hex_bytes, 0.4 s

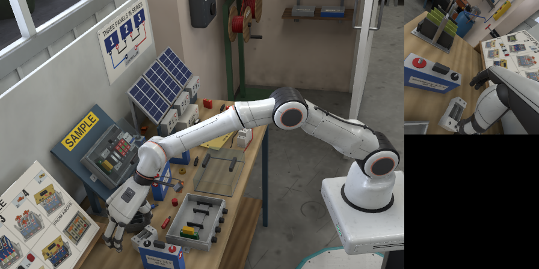R -319 1017 906, -13 98 13, -67 1 -74, 109, tips 21 1 177, 33 132 178, 9 131 178, -14 57 94, -31 55 84. Base. Camera 1102, -5 58 81, 100 9 0

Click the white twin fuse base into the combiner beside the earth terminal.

80E801848800800800330800800800800800800800800800800800800800800800800800800
